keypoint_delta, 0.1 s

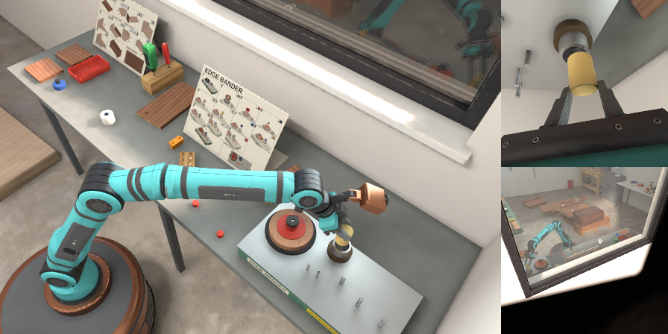R 300 988 578, 61 79 -8, 14 0 99, 42. Base. Camera 1175, 1 77 63, 100 -2 0

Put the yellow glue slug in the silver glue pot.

R504502496501500508498500488 B500500500
